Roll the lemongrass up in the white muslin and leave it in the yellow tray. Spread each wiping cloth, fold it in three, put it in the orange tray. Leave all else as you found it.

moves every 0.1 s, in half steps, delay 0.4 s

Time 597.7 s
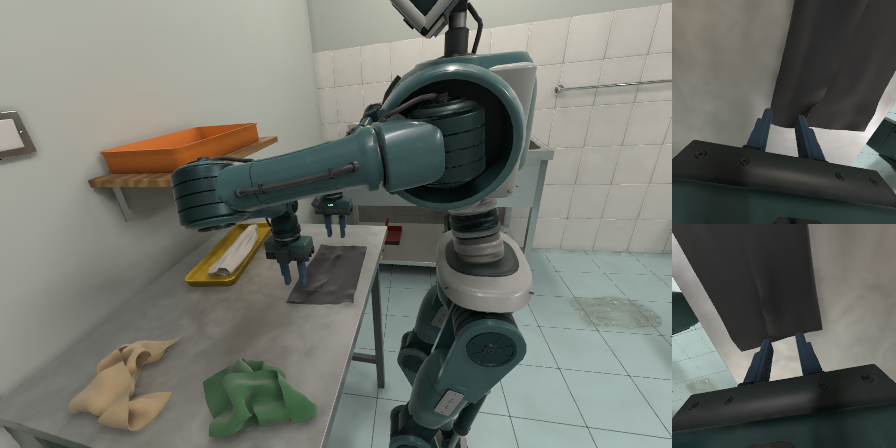C525 R488616471500600500404500528032e530536528 L460619416500600500596500473032e453533347

L523506480
L524504477
L523506480
L519510483
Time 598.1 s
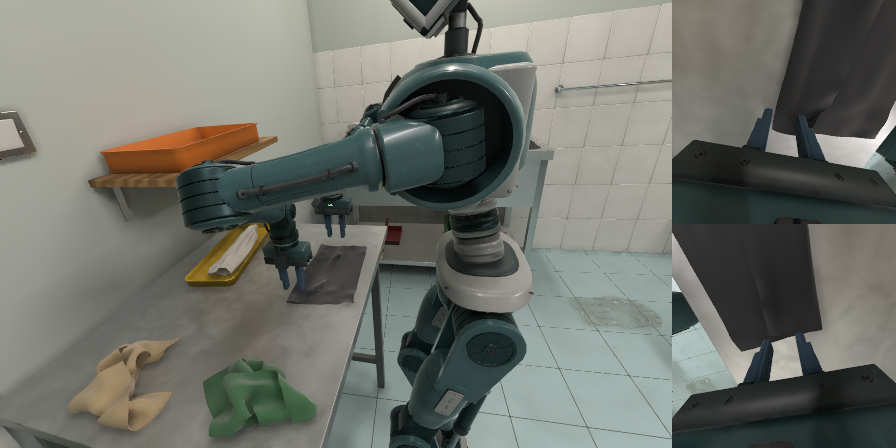C525 R488616471500600500404500528032e530536528 L460623415500600500596500473032e453534348

L516512486
L511512488
L506510492
L503506497
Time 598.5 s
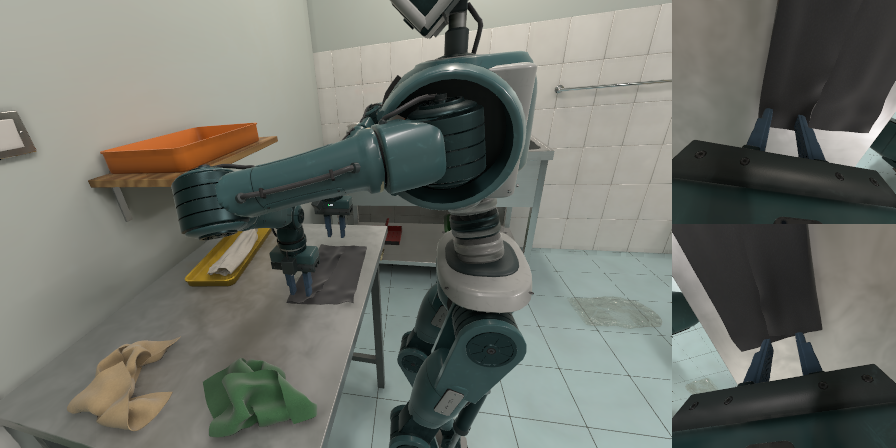C525 R488616471500600500404500527032e530536528 L465624411500600500596500473032e453535345

hold
hold
hold
hold
